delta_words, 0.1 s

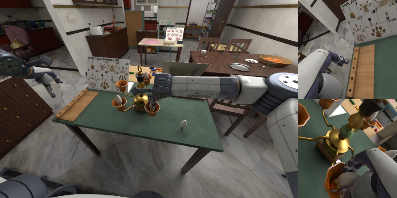R 19 403 387, -1 100 -4, -15 4 99, 26, tips 12 27 124, 24 67 125, 6 69 125, -10 43 56, -22 42 50. L -469 295 409, -2 100 9, 34 9 -94, 96, tips 15 10 124, 24 -101 126, 6 -104 125, -10 -40 66, -22 -39 59. Base. Head 11 42. Camera 1372, 0 67 74, 100 0 0

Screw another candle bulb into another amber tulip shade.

R down 2 tipnear 1 cw 20 tipright 1 close 15t506530489i498485495m500483494r500499500l500500500 L right 0t500500500i500497499m500500500r500500500l500500500 B500500500
